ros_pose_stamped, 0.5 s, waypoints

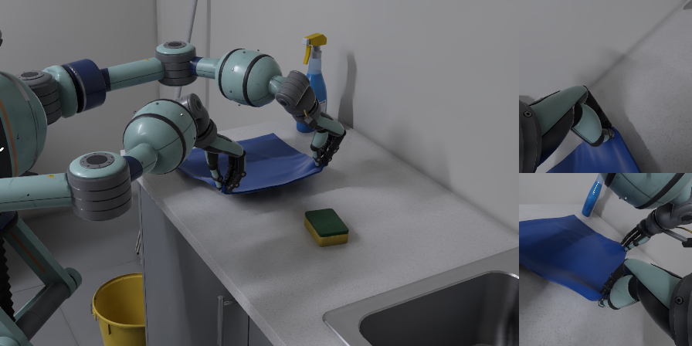R 442 315 61, -1 -1 -100, 65 76 -1, 0, tips 15 41 125, 20 57 125, 5 54 127, -13 48 121. L 631 493 62, -8 8 -99, -71 -70 0, 0, tips 15 -31 124, 17 -47 124, 5 -46 125, -13 -47 122. Camera 880 -993 807, -23 86 -46, 96 28 3
right_pose: {position: {x: 0.4420, y: 0.3146, z: 0.0611}, orientation: {x: -0.347, y: -0.938, z: 0.007, w: 0.000}}
right_gripper: {position: 0.0000}
right_thumb: {thumb_x: 0.0154, thumb_y: 0.0413, thumb_z: 0.1253}
right_index: {index_x: 0.0198, index_y: 0.0572, index_z: 0.1251}
right_middle: {middle_x: 0.0045, middle_y: 0.0544, middle_z: 0.1274}
right_ring: {ring_x: -0.0127, ring_y: 0.0481, ring_z: 0.1212}
left_pose: {position: {x: 0.6311, y: 0.4931, z: 0.0622}, orientation: {x: -0.921, y: 0.385, z: 0.055, w: 0.022}}
left_gripper: {position: 0.0002}
left_thumb: {thumb_x: 0.0148, thumb_y: -0.0312, thumb_z: 0.1242}
left_index: {index_x: 0.0174, index_y: -0.0473, index_z: 0.1243}
left_middle: {middle_x: 0.0050, middle_y: -0.0456, middle_z: 0.1249}
left_ring: {ring_x: -0.0127, ring_y: -0.0469, ring_z: 0.1218}

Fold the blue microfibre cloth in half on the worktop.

right_pose: {position: {x: 0.4979, y: 0.2563, z: 0.1079}, orientation: {x: -0.347, y: -0.937, z: 0.001, w: -0.030}}
right_thumb: {thumb_x: 0.0214, thumb_y: 0.0858, thumb_z: 0.0985}
right_index: {index_x: 0.0198, index_y: 0.0330, index_z: 0.1135}
right_middle: {middle_x: 0.0050, middle_y: 0.0362, middle_z: 0.1178}
right_ring: {ring_x: -0.0127, ring_y: 0.0485, ring_z: 0.1212}
left_pose: {position: {x: 0.6896, y: 0.4371, z: 0.1101}, orientation: {x: -0.922, y: 0.386, z: -0.015, w: -0.004}}
left_gripper: {position: 0.0000}
left_thumb: {thumb_x: 0.0173, thumb_y: -0.0514, thumb_z: 0.1177}
left_index: {index_x: 0.0198, index_y: -0.0349, index_z: 0.1196}
left_middle: {middle_x: 0.0052, middle_y: -0.0400, middle_z: 0.1217}
left_ring: {ring_x: -0.0126, ring_y: -0.0473, ring_z: 0.1217}
